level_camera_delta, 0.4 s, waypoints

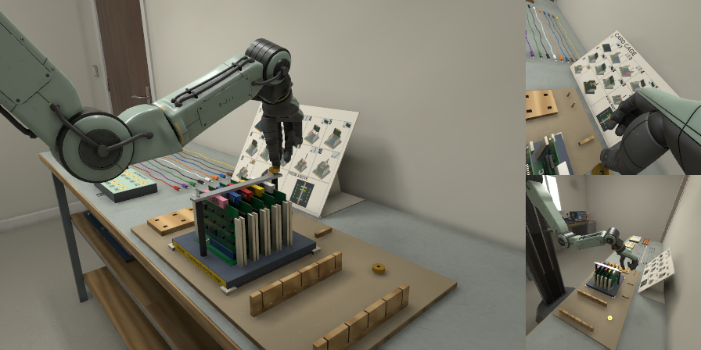R 28 256 888, 1 100 4, 30 -4 95, 34, tips 20 33 148, 30 87 150, 8 87 150, -14 48 79. Base. Camera 447, -1 32 95, 100 4 0

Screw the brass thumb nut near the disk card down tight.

R510500482500500500509t500490501i500500500m500500500r500500500 B500500500
